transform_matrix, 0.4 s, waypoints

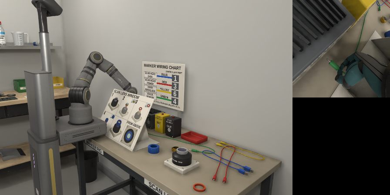R 419 -38 37, 5 55 -83, -5 -83 -55, 0, tips 15 32 90, 16 44 91, 6 38 53. Base. Camera -489 -1252 531, 63 75 -21, 77 -64 0
matrix: 0.998 -0.046 0.052 0.419 -0.067 -0.834 0.548 -0.038 0.018 -0.551 -0.835 0.037; gripper: 0.000; thumb: 0.015 0.032 0.090; index: 0.016 0.044 0.091; middle: 0.006 0.038 0.053
base: 0.000 0.000 0.000

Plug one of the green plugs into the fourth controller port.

matrix: 0.998 -0.046 0.052 0.430 -0.067 -0.834 0.548 -0.039 0.018 -0.550 -0.835 0.039; thumb: 0.018 0.051 0.077; index: 0.020 0.027 0.078
